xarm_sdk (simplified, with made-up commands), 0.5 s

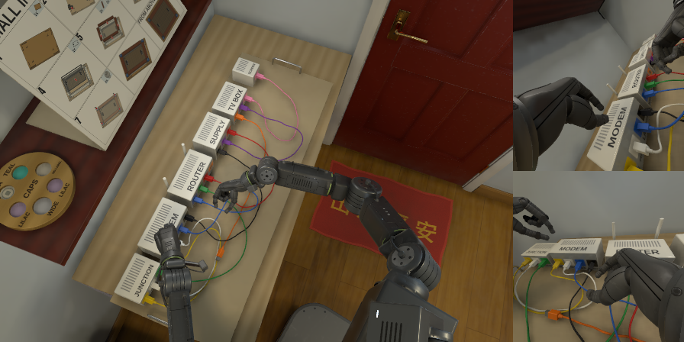R 607 -174 120, -10 74 -67, 100 7 -7, 14, tips 12 20 104, 13 59 105, 5 36 62, -8 34 55, -18 33 50. L 675 -17 172, 36 -31 -88, -67 57 -47, 3, tips 12 -28 105, 13 -50 105, 5 -37 62, -8 -33 56, -18 -33 50. Base. Camera 307 168 1397, 20 -36 -91, -85 -53 3
right.set_servo_cartesian([606.9, -174.4, 119.6, -174.0, -47.9, 89.4])
right.set_gripper_position(152)
right.move_thumb(12.5, 20.4, 104.2)
right.move_index(12.7, 58.7, 105.0)
right.move_middle(5.5, 36.0, 62.2)
right.move_ring(-8.2, 33.7, 55.3)
right.move_little(-17.8, 32.7, 50.0)
left.set_servo_cartesian([675.4, -17.0, 172.0, -151.7, 0.0, -130.2])
left.set_gripper_position(32)
left.move_thumb(12.5, -27.8, 104.8)
left.move_index(13.2, -50.2, 105.4)
left.move_middle(5.2, -36.8, 62.0)
left.move_ring(-8.1, -33.4, 55.5)
left.move_little(-17.9, -33.1, 50.0)
base.move(0.0, 0.0, 0.0)

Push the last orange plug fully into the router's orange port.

right.set_servo_cartesian([565.5, -113.5, 85.4, -180.0, -45.5, 107.5])
right.move_thumb(12.5, 20.8, 104.0)
right.move_index(12.7, 58.4, 105.0)
right.move_middle(5.4, 36.2, 62.4)
right.move_ring(-8.2, 33.9, 54.5)
right.move_little(-17.3, 32.7, 49.2)
left.set_servo_cartesian([675.4, -16.9, 171.8, -151.6, 0.0, -130.2])
left.set_gripper_position(34)
left.move_thumb(12.3, -28.0, 104.8)
left.move_index(13.2, -50.4, 105.5)
left.move_middle(5.2, -36.7, 62.1)
left.move_ring(-8.1, -33.3, 55.5)
left.move_little(-17.6, -33.1, 49.3)
base.move(0.1, 0.0, 0.0)
